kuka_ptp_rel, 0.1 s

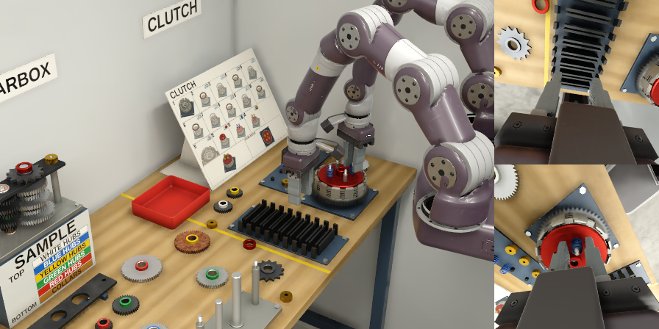R joints 8 24 39 106 -1 12 116, 367 -234 103, 0 0 -100, -84 55 0, 27. L joints -25 38 19 95 0 28 17, 427 14 135, -1 0 -100, -14 -99 0, 45. Torso joints 855. Base. Camera -35 1343 1019, 36 -79 -50, -91 -41 0

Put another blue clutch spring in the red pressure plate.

R: PTP_REL {A1 0.10, A2 -1.56, A3 -0.62, A4 0.90, A5 0.63, A6 1.10, A7 -0.97}
L: PTP_REL {A1 -0.01, A2 -0.06, A3 0.02, A4 0.07, A5 -0.01, A6 -0.04, A7 0.01}
